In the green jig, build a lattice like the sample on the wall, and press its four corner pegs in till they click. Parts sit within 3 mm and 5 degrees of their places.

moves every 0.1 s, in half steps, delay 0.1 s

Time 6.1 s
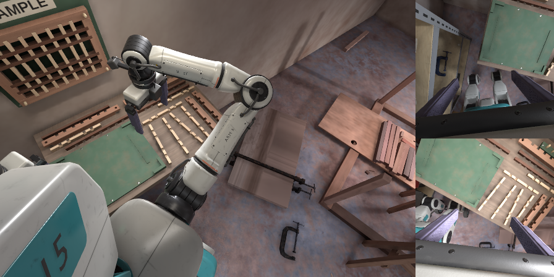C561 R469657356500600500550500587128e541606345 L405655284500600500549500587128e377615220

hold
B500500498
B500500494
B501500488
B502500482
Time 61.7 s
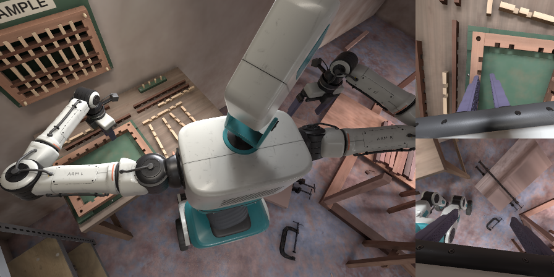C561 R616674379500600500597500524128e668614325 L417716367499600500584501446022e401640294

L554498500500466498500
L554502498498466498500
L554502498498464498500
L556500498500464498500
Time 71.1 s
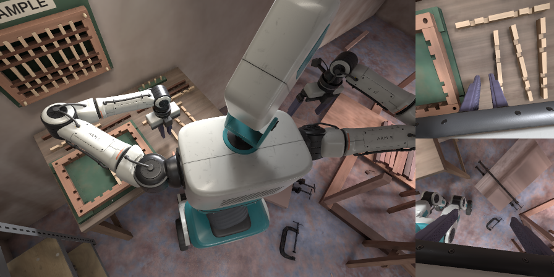C561 R616674379500600500597500524128e668613325 L478718376499600499581501558021e413638342

L534532523502502498500
L511528509
L502514502
hold
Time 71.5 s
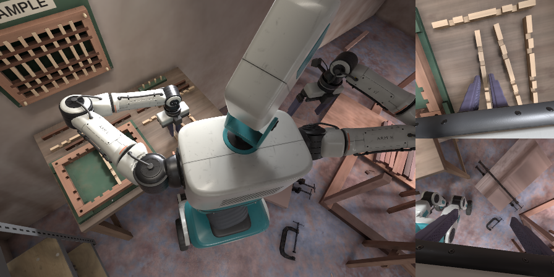C561 R616674379500600500597500524128e668614325 L483723379500600500582500558021e417642347

hold
hold
hold
L500508500
L500518498
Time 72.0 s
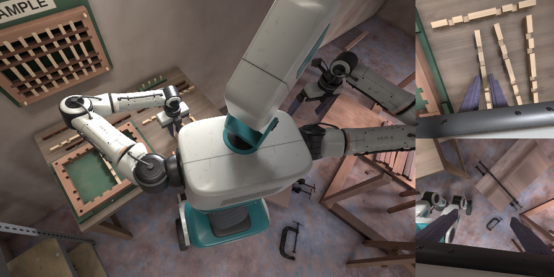C561 R616674379500600500597500524128e668614325 L483724379500600500582500558021e416642347

L500530500
L500534500
L500522500
hold
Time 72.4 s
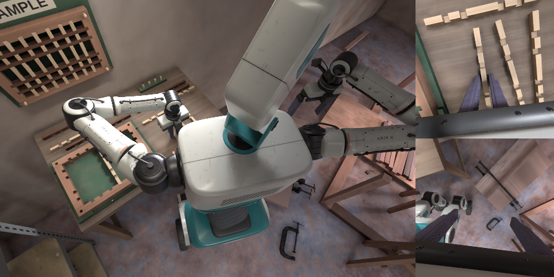C561 R616674379500600500597500524128e668614325 L483730379500600500582500558021e417645347

hold
L500500500500500500479
hold
hold
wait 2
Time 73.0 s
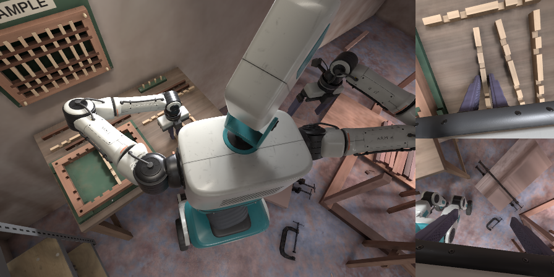C561 R616674379500600500597500524128e668614325 L483730379500600500582500558011e417645347

hold
L500496500
L500474500
L496452498e492470493
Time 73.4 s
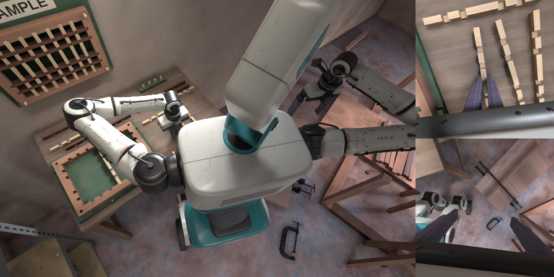C561 R616674379500600500597500524128e668614325 L483727379500600500582500558011e417644347

L473440484
L446440470498498502500
L427460458
L416484451500498500500
